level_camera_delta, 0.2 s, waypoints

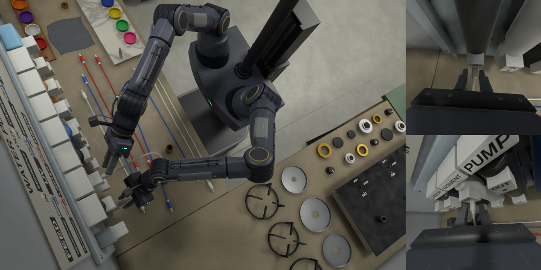R -124 945 157, -31 60 -74, -37 64 68, 26. L -77 1114 65, -52 77 -38, -50 8 86, 26. Base. Camera 2087, 18 94 28, 98 -18 0

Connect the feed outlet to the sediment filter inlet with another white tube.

R491483532505509499503 L523471499500490501504
